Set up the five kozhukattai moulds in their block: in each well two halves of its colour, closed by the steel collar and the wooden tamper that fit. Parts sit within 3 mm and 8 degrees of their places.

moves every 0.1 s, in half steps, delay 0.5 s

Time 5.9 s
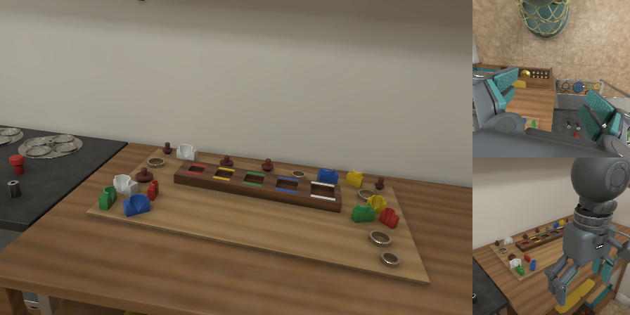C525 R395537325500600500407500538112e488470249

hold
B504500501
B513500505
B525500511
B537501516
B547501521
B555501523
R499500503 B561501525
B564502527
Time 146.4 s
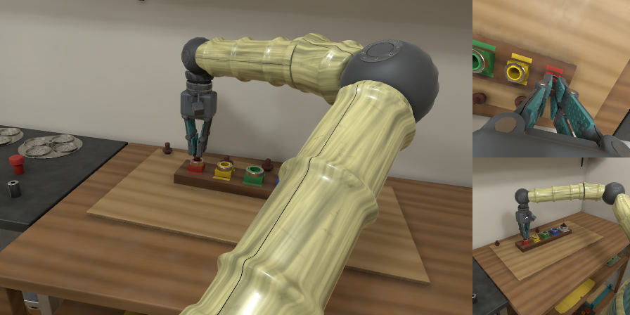C525 R480589457501600499403501523010e547520359

R500502500
hold
hold
R500500500498500501512
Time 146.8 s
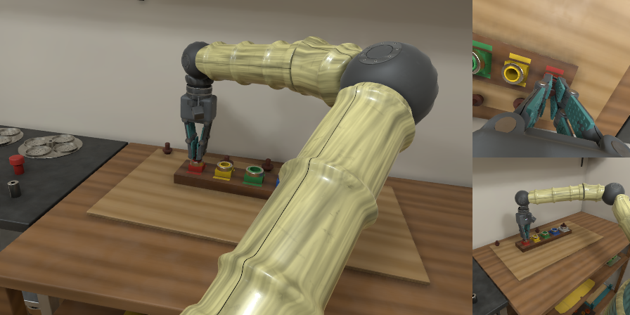C525 R480591457500600500403501523010e547521359

hold
hold
hold
R497492499
R497476499e498496496
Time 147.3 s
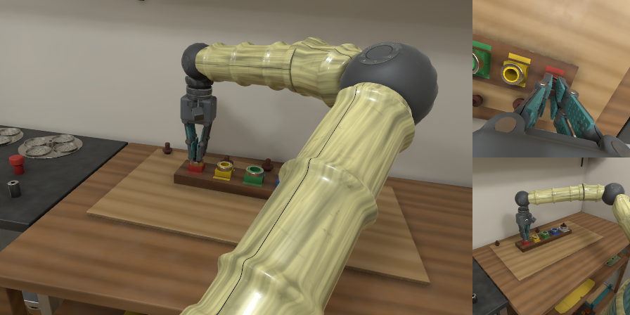C525 R480591457500600499403501523010e547521359

R498460501e496490495
R499446503e490482494
R491446513500500500508e479482503
R471466536e458494527
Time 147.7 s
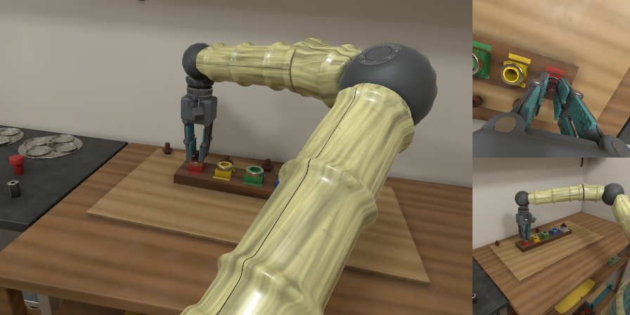C525 R480591457500600499403500523022e547521359

R454488560e437506549
R446502576e422516560
R441508580e415522564
R439512581502500499500e410526562
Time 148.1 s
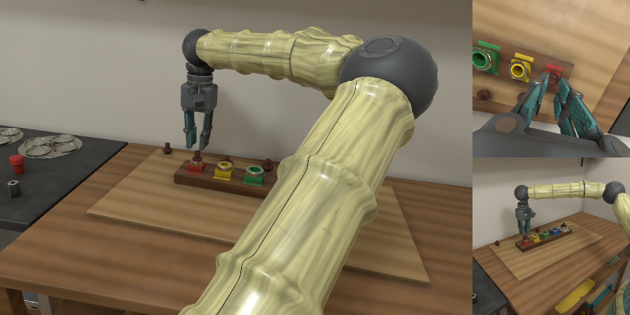C525 R480582458500600499403500523022e546519358

R441522580e409534560
R445532578e412544556
R451542568e421546552
R463550552e441542540
